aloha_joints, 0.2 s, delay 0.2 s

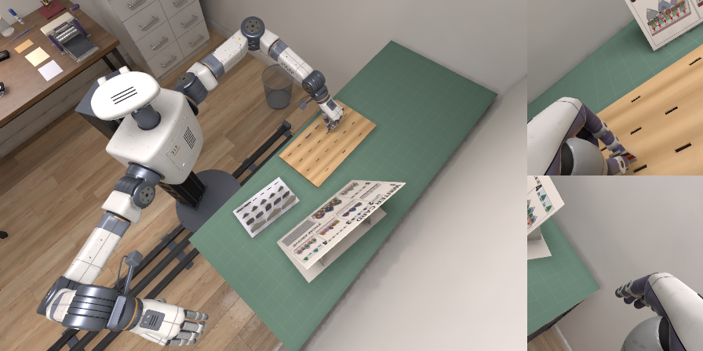R joints 12 96 34 103 97 -98 16, 402 -478 1164, 0 0 -100, 100 0 0, 96, tips 15 -12 123, 21 106 124, 4 106 125, -13 107 122, -28 104 102. L joints 107 65 -119 93 90 -34 9, 622 355 865, 9 -3 -100, -93 35 -9, 0, tips 15 -41 125, 17 -54 125, 7 -44 66, -10 -40 59, -21 -40 54. Torso joints 588. Base. Camera 629 -346 1877, -19 35 -92, 94 32 -8
[1.862, 1.142, -2.072, 1.628, 1.575, -0.597, 0.152, 0.00, 0.015, -0.041, 0.125, 0.017, -0.054, 0.125, 0.007, -0.044, 0.066, -0.010, -0.040, 0.059, -0.021, -0.040, 0.054, 0.212, 1.675, 0.593, 1.792, 1.698, -1.703, 0.280, 1.00, 0.015, -0.012, 0.123, 0.021, 0.106, 0.124, 0.004, 0.106, 0.125, -0.013, 0.107, 0.122, -0.028, 0.104, 0.102, 0.588, 0.000, 0.000, 0.000]

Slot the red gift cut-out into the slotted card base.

[1.918, 1.144, -2.099, 1.727, 1.487, -0.622, 0.286, 0.00, 0.016, -0.049, 0.122, 0.018, -0.046, 0.123, 0.007, -0.045, 0.064, -0.010, -0.042, 0.057, -0.021, -0.040, 0.052, 0.213, 1.676, 0.594, 1.790, 1.700, -1.703, 0.279, 1.00, 0.015, -0.012, 0.123, 0.021, 0.106, 0.124, 0.004, 0.106, 0.125, -0.013, 0.107, 0.122, -0.028, 0.104, 0.102, 0.587, 0.000, 0.000, 0.000]
